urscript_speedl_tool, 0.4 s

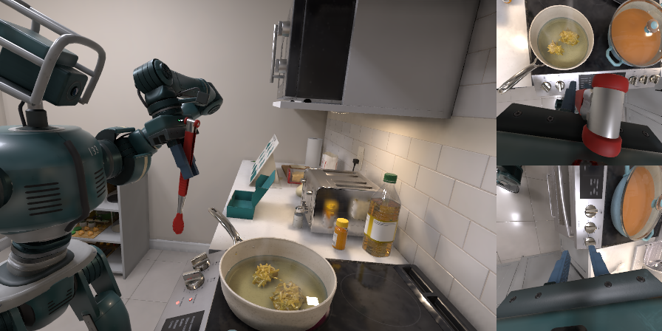R -317 260 83, 46 89 9, 87 -46 16, 36. L -115 152 527, 40 90 -15, -33 -1 -94, 13. Base. Camera 470, 1 24 97, 100 -6 0

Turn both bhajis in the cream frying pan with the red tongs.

speedl(in_tool([0.029, 0.049, 0.002, -0.38, 0.35, 0.71]), a=5) # right
rq_move(172) # right
speedl(in_tool([0.000, 0.000, 0.000, 0.00, 0.00, 0.00]), a=5) # left
rq_move(235) # left
set_base([0.000, 0.000, 0.000])
